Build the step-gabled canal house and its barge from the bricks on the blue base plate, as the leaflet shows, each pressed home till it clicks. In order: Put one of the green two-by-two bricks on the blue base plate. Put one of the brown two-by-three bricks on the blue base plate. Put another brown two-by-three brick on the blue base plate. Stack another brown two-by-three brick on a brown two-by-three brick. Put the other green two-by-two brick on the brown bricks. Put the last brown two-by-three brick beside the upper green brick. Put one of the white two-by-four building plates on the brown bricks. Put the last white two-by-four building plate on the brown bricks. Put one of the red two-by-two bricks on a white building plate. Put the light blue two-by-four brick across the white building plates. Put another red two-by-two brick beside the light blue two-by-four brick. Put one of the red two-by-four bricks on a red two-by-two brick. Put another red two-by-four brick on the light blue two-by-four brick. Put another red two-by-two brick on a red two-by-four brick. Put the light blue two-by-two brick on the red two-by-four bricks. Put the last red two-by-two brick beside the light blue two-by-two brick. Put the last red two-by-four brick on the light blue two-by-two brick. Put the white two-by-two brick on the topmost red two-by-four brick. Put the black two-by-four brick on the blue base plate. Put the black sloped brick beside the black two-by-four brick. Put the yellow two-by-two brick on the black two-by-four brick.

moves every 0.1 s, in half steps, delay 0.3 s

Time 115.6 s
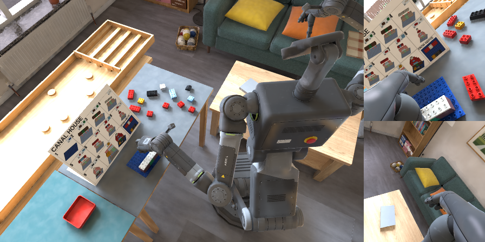C558 R640696497500600500494500600096t515488623i521606624m504606625r487607622l472604602e710682451 L454777381500600500586500449096t515513623i523395625m506393625r491460566l479461560e533742318

L559498583500544500500t500487500i501512500m500512500
L565498594500554500500t500487500i501513500m500512500
L567500597500558500500t500487500i500513500m500512500e465512519
L567502595500560500500t500486500i500511500m500512500e463526533
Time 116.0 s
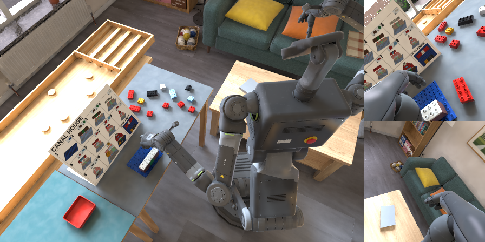C558 R640696497500600500494500600096t515488623i521606624m504606625r487607622l472604602e710682451 L459777388500600500580500440083t515503624i523406625m506404625r491460566l479461560e532742319

L563502592500560500500t500495500i500505500m500506500e453520534
L562502590500562498500t500497500i500503500m500505500e437506531
L562502590500562498500t500497500m500504500e426500536
L562504588502560498500i500502500m500502500e423500543
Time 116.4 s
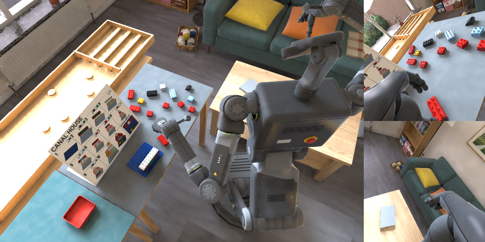C558 R640696497500600500494500600096t515488623i521606624m504606625r487607622l472604602e710682451 L473777407500600500550500413054t515488624i524421625m506418625r491460566l479461560e525744322

L562508590502558500500t501485498i499508499m500507498r499499498l500499498e419500555
L565512594500560500500t500499500i500501500m500501500r499500500l500499500e417502571
L567514597500558500500i500498500l500500501
L565522594500554498500r500500501l500501501
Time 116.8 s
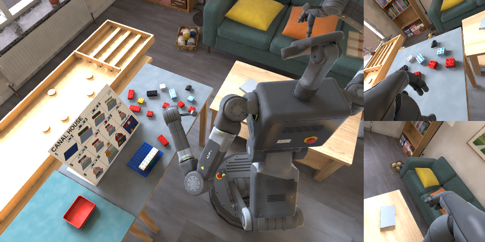C558 R640696497500600500494500600096t515488623i521606624m504606625r487607622l472604602e710682451 L486778425500600500508500400045t515483624i524424625m506423625r491460566l479461560e511745330

L560530588502546498500
L545536565502532498500
L528536541502518500500
L514524518
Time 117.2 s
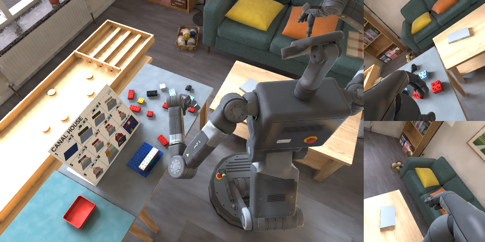C558 R640696498500600500494500600096t515488623i521606624m504606625r487607622l472604602e710682451 L499781444500600499467499406041t515481624i524425625m506425625r490460566l478461560e494746347

hold
hold
hold
hold
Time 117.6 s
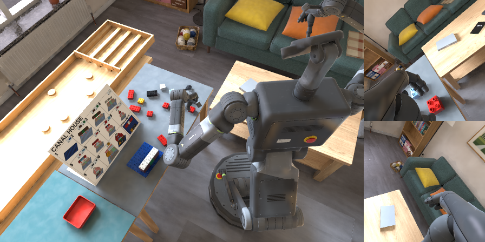C558 R640696498500600500494500600096t515488623i521606624m504606625r487607622l472604602e710682451 L506788454500600500452499412043t515482624i524424625m506425625r490460566l478461560e490747357

hold
L504510503
L504520503
L504528503
L502526502
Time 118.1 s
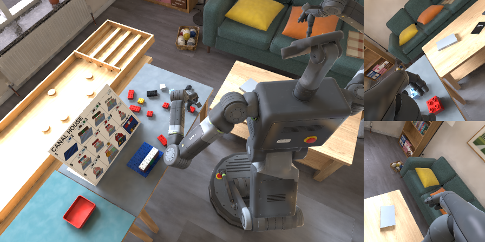C558 R640696498500600500494500600096t515488623i521606624m504606625r487607622l472604602e710682451 L506789454500600500452500412043t515482624i524424625m506425625r490460566l478461560e490748357

L502522502
L502516500
hold
hold
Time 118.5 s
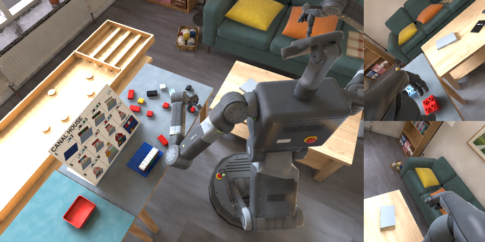C558 R640696498500600500494500600096t515488623i521606624m504606625r487607622l472604602e710682451 L506793454500600500452500412043t515482624i524424625m506425625r490460566l478461560e492749357

hold
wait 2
L500498500
hold
hold
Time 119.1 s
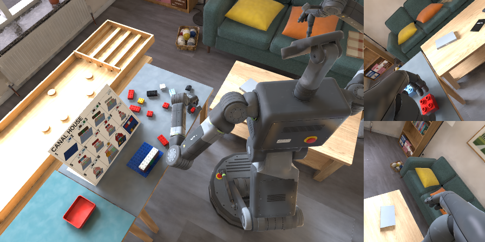C558 R640696498500600500494500600096t515488623i521606624m504606625r487607622l472604602e710682451 L507796454500600500452500412043t515482624i524424625m506425625r490460566l478461560e492750357

L500500500t500494500i500505500m500505500
Lt500488500i500510500m500511500
Li500511500m500511500
L502500500t500496499i500501500m500502499
Lt502481494i499506498m499507496r500500498l501499498
L500496498t504466486i498514495m499514493r500500497
L495478493500498500500t505460482i498519494m499519492l501499497
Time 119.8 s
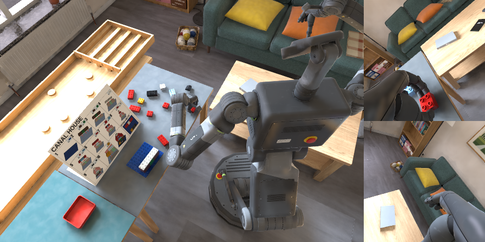C558 R640696498500600500494500600096t515488623i521606624m504606625r487607622l472604602e710682451 L506796454500600500452500412028t515475625i524431625m506432626r490460566l478461560e492750357

L488458482500494500500t504463483i498520494r500500497
L472446458500484500500t504462483i497521493m499521491r500500497l500500498e507482454
L455446433498472500500i497521493l500500498
L440454410498462500500r500500497l500500498
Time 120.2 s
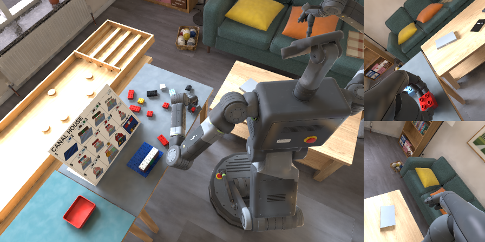C558 R640696498500600500494500600096t515488623i521606624m504606625r487607622l472604602e710682451 L506795454500600500453500412025t516472623i524431625m506431625r490460563l479460558e492749356

L434464399500454500500
L430476395500450500500t504463483i498520493m500519492r500499497l500499498
L426482394498446500500t503464484i499519494m501518493l500499498
L424486394498444500500e589490432
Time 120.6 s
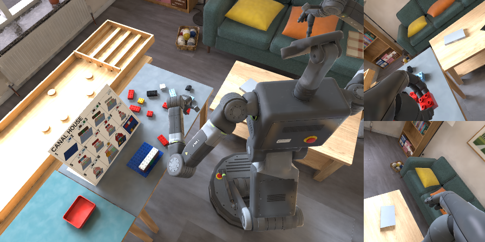C558 R640696498500600500494500600096t515488623i521606624m504606625r487607622l472604602e710682451 L497784441500600500469500405025t515472624i523431625m505432624r490460561l479460555e496745343

L424488394498442500500t503465485r500499498l500499498e599514456
L427492392498440502500t503466485i497518494e597520472
L427498392498440500500t503467486i497517495m498518493
L427500392498442500500t504468487i497516495m498517493r500499499
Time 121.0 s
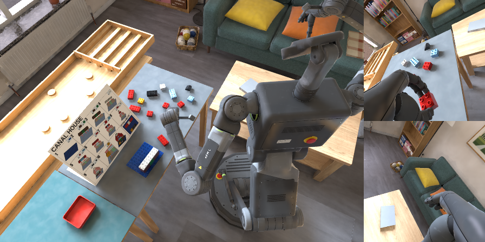C558 R640696497500600500494500600096t515488623i521606624m504606625r487607622l472604602e710682451 L483780420500600500506500400025t515472624i524432625m507432625r490459558l478459553e512741326

L426500394500444500500
L426498394500444502500
L428500397498448502500
L430500399498454500500
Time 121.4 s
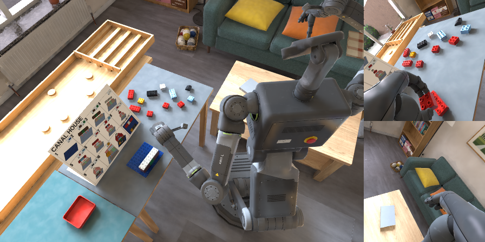C558 R640696497500600500494500600096t515488623i521606624m504606625r487607622l472604602e710682451 L467779397501600500546500411025t514472624i524432625m506432625r490458556l478458551e529743320

L437500408498460500500
L448498426498470502500
L463500448498480502500
L480506473500488502500
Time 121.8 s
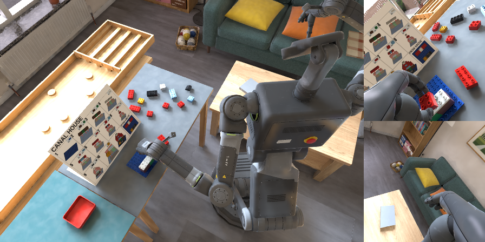C558 R640696497500600500494500600096t515488623i521606624m504606625r487607622l472604602e710682451 L452779375501600501575500434025t515472624i523432625m506432625r490458556l478458551e534742318

L493510493
L500508502
hold
hold
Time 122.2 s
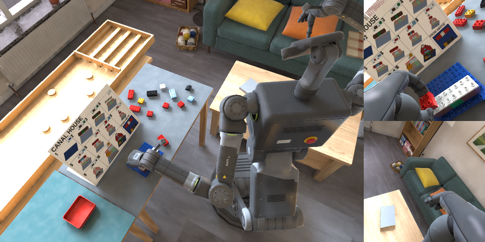C558 R640696497500600500494500600096t515488623i521606624m504606625r487607622l472604602e710682451 L444779363500600500585500447025t515472624i523432625m506432625r490458556l478458551e533741317

hold
L504500501498504500500
L506502501498506500500
L506504501
L504504503
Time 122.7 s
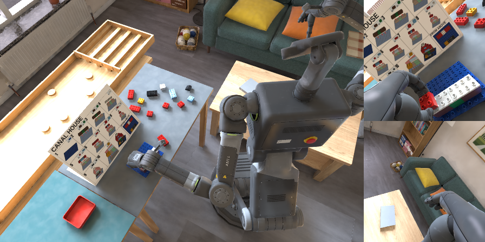C558 R640696497500600500494500600096t515488623i521606624m504606625r487607622l472604602e710682451 L444781363500600500585501448025t515472624i523432625m506432625r490458556l478458551e534742318

L502506502
L500506502
L500504502
hold
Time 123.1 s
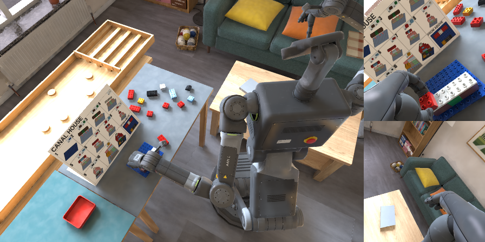C558 R640696497500600500494500600096t515488623i521606624m504606625r487607622l472604602e710682451 L445782363500600500584500445025t515472624i523432625m506432625r490458556l478458551e534741318

hold
L502508502
L502514502e505510507
L502518502500500498500e505512509
L502524500
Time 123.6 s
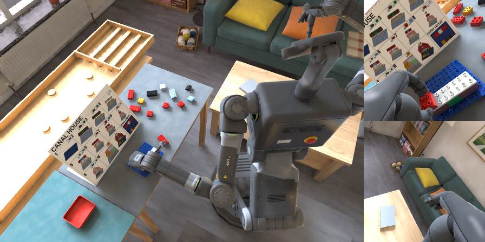C558 R640696497500600500494500600096t515488623i521606624m504606625r487607622l472604602e710682451 L445782363500600500584500445025t515472624i523432625m506432625r490458556l478458551e534742318

Lt504466486i498517495r499499500
Lt505464484m499518493
L500508502
L500502502
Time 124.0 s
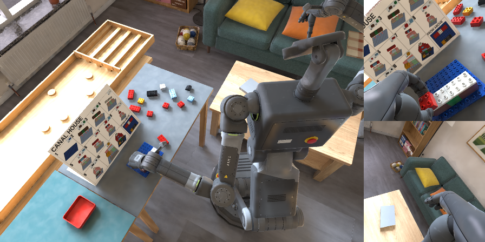C558 R641696497499600500494500600096t515488623i521606624m504606625r487607622l472604602e710682451 L445783363499600500584501445025t515472624i523432625m506432624r490458556l478458551e535743319

L500502502i499518495
hold
hold
L502502502t503472490i498514496m500514495
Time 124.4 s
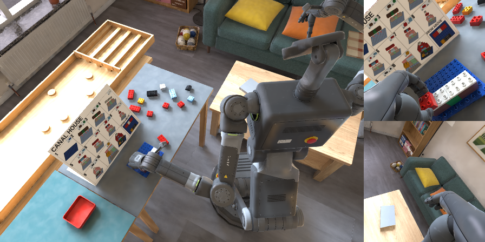C558 R640696497500600500494500600096t515488623i521606624m504606625r487607622l472604602e710682451 L445784363500600500584500445025t515472624i523432625m506432625r490457556l478458551e535743319

L502500502t501490498i499505499m500505499
Lt500501500i500499500m500499500
L502496502t500501500i500499500
L501478504500502500500t500501500i500498500m500498500
L504458515500506500500t500502500i500498500m500498500
L513458548500520500500t500506500i500494500m500494500r500501501l500501501
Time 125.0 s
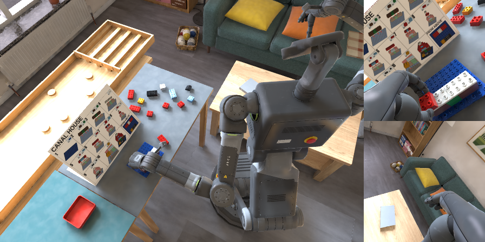C558 R640696497500600500494500600096t515488623i521606624m504606625r487607622l472604602e710682451 L445783363500600500584500445029t515474624i524431625m506431625r490457556l478458551e535743319

L524474586500538500500t500508500i500494500m500494500r500500503l500500503
L530488615500552500500t500506500i500496500m500496500r500501504l501502505e455510518
L531494622500558500500i500499500r500501503l501501503e448528537
L531498620500562500500r500502506l501503504e440524540
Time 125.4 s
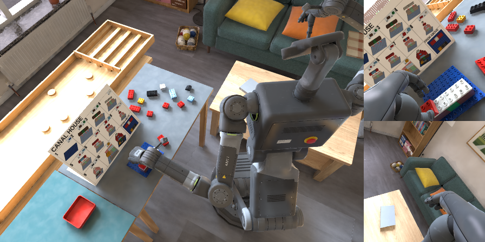C558 R640696497500600500494500600096t515488623i521606624m504606625r487607622l472604602e710682451 L447777369500600500578500437036t515478624i524426625m506427625r490457557l478459552e533740317

L530498612500562500500e433508533
L531498608500562500500r500501505l501501503
L529498605500562500500
L527498603500560498500
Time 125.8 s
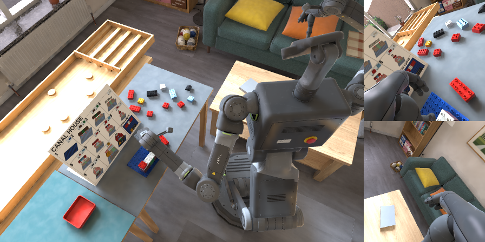C558 R640696498500600500494500600096t515488623i521606624m504606625r487607622l472604602e710682451 L453776393500600500546500411043t515482624i524424625m506424625r490459562l478461557e522744323

L527498603502560498500l500499501
L528498601502562500500
L528498601500562500500
L528498601500560500500
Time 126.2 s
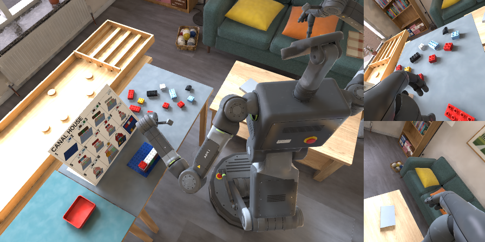C558 R640696497500600500494500600096t515488623i521606624m504606625r487607622l472604602e710682451 L459776414500600499504499400043t515482624i524424625m506424625r490460566l479462559e506742331

L529498603500562500500
L529498603502562500500
L529496603502560500500
L528496599502554498500
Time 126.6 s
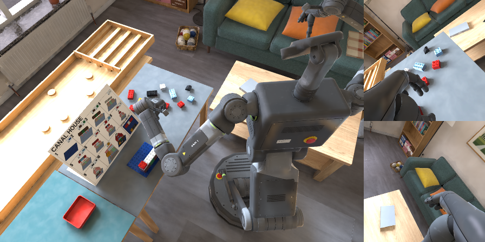C558 R640696497500600500494500600096t515488623i521606624m504606625r487607622l472604602e710682451 L464776435500600499460499408043t515482624i524424625m506424625r490460566l479461559e489739345

L527498591500550500500
L526498587500546500500
L524496582502540500500
L523496580502538498500
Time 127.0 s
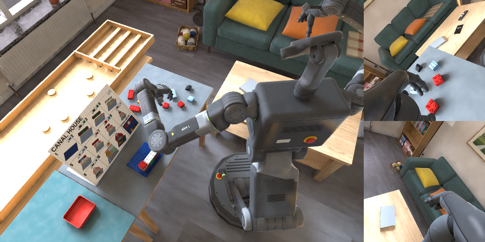C558 R640696498500600500494500600096t515488623i521606624m504606625r487607622l472604602e710682451 L470776456500600499426500432043t515482624i524424625m506424625r490460566l479461559e475732367

L523506576502536500500
L522526574502532500500
L521546566502526500500
L515554539502516500500
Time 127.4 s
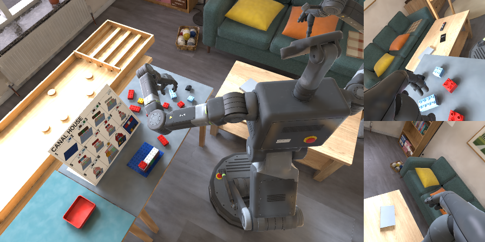C558 R640696498500600500494500600096t515488623i521606624m504606625r487607622l472604602e710682451 L474777472500600499410500457043t515482624i524424625m506424625r490460566l479461559e472730390

L506548511
L501526496
L501508496
hold
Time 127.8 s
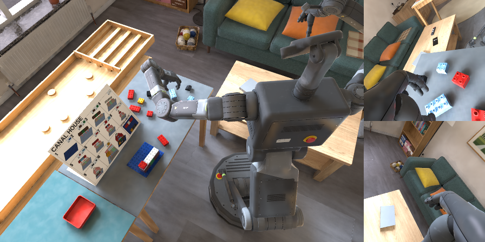C558 R640696498500600500494500600096t515488623i521606624m504606625r487607622l472604602e710682451 L477785483501600500404501472043t515482624i524424625m506424625r490460566l479461559e480734409

hold
hold
hold
L502494498
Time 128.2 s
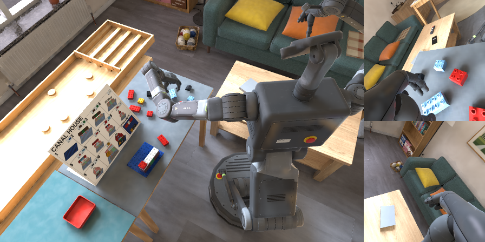C558 R640696498500600500494500600096t515488623i521606624m504606625r487607622l472604602e710682451 L477789483500600500404500472043t515482624i524424625m506424625r490460566l479461559e480735409

hold
hold
hold
L505508497
L507520497
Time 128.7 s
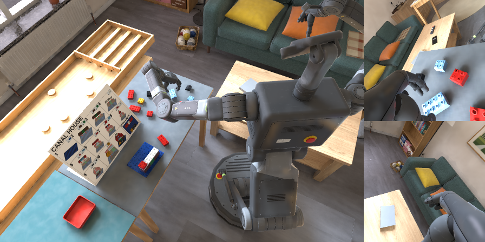C558 R640696498500600500494500600096t515488623i521606624m504606625r487607622l472604602e710682451 L477788483500600500404500472043t515482624i524424625m506424625r490460566l479461559e480735409

L507528497
L502526498
L502522498
L502514500
